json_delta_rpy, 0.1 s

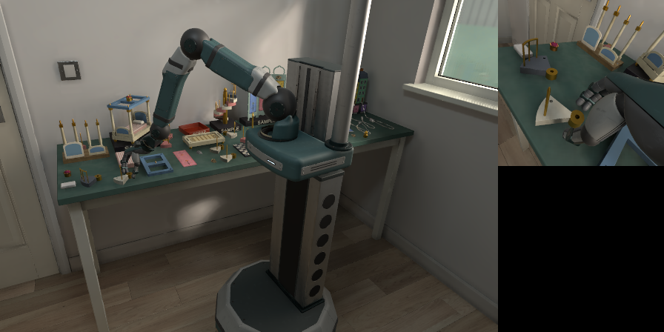R 496 -397 820, 33 12 -94, 33 -94 0, 46, tips 15 17 124, 21 78 126, 4 77 126. Base. Camera 732 895 1479, -47 -76 -45, -86 52 3

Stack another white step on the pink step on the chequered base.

{"arm": {"grip": 0.46, "thumb": {"thumb_x": -0.1, "thumb_y": 3.3, "thumb_z": 0.1}, "index": {"index_x": -0.6, "index_y": -3.8, "index_z": 0.4}, "middle": {"middle_x": 0.0, "middle_y": -2.5, "middle_z": 0.0}}}
